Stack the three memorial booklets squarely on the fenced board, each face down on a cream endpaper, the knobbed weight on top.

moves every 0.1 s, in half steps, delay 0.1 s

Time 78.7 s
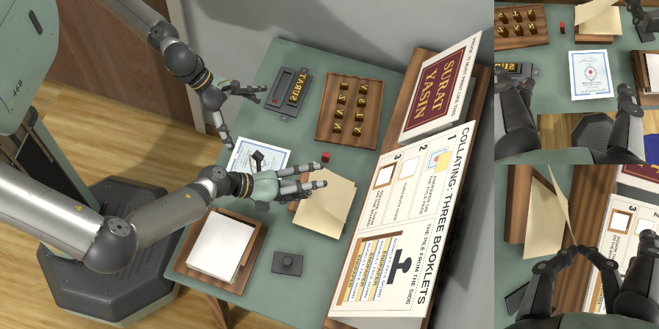C564 R525823389590544506543410510000t500494646i523593637m500508648r477592638e433740329 L488822439560574471457500410126t500576645i523399631m500426647r477399631e389776520

R497498501i500493504r500497502
Ri500495503r500499501
Ri500495503
hold
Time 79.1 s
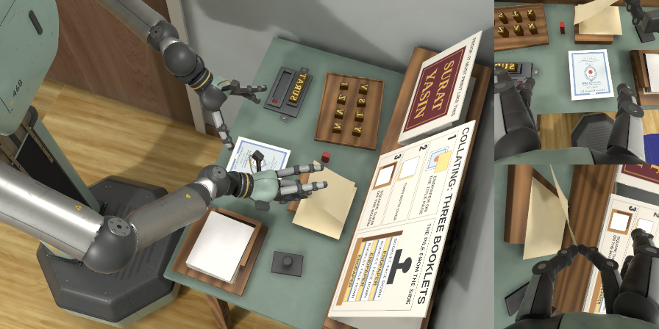C564 R525823389590544507543410510000t500494646i523585641m500508648r477588640e433740329 L487821439560574471457500410126t500576645i523399631m500426647r477399631e389776520

hold
hold
R513464506505502493500
R524428514509504487500
R508412506508504484500e508466484
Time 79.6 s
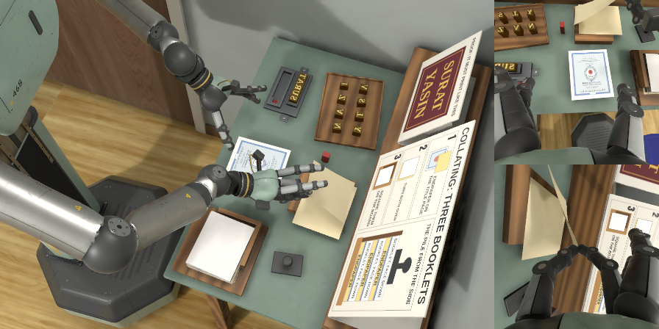C564 R526820389590542507542410508000t500494646i523583643m500508648r477590639e433739329 L487822439560574471457500410126t500576645i523399631m500426647r477399631e389776520

R480416491506502487500e504454466
R450430473505502493500
R427450462e471476432
R411470456e454506430
